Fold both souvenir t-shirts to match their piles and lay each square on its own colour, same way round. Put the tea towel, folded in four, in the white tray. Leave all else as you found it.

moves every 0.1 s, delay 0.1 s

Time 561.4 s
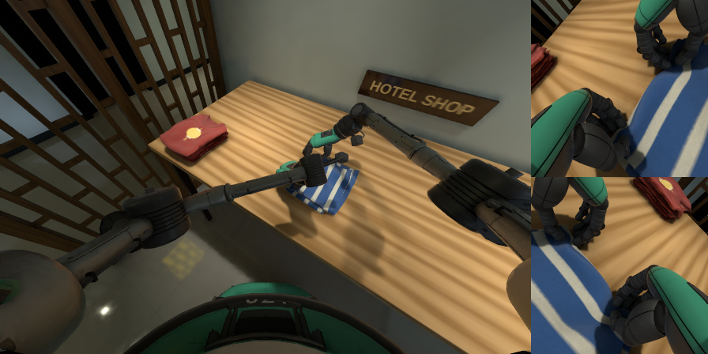C553 R549626367503600491403505524000t517549617i520559622m504565623r487568622l472569609e587561289 L524626339510599499540495408002t518454617i520439623m504433623r488431622l472430609e449576287 E500548

R504502498t500504499i500493499m500495500r500494500l500495500 L501501498t500492498i500508498m500506500r500506500l500505500
R504503499t498480508i500508503m500504502r500499500l500498500 L501502498t500492498i500509498m500505500r500505500l500505500
R503503499t498482507i500507502m500504502r500499500l501499500 L501502498t500491497i500511497m500505500r500505500l501505500
R503504499t499486506i500506502m500503502r500499500l501498500 L501502498t500491496i500512497m500505499r500504500l501504500
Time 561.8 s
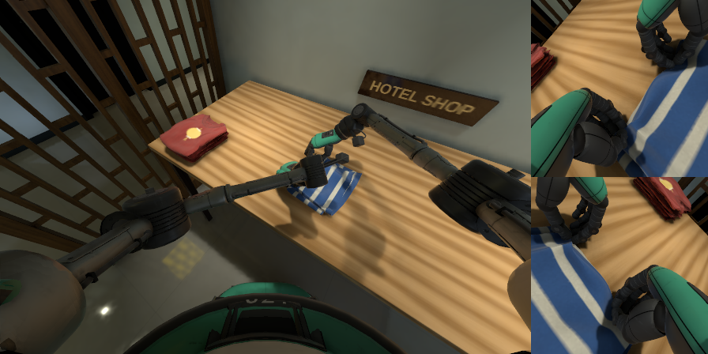C553 R550626367503600491403505524008t516540622i521562624m504564624r487564622l472565609e587561289 L525626338510599499540495408000t518452618i521438624m504439623r488438622l472436609e449577287 E500548

R503504499499500500500t499494502m500502501r500497500 L502503498t500489495i500513496m500505499r500504500l500504500
R504505499t500506498i500496499m500499500l500498500 L502503497i500514496m500505499
R504505499t501517493i500489497m500495499r500498500 Lt500487494i499515495m500506498r500502500l500502500
R504504499t502522490i500486496m500493498 L501503498r500502500l500502500
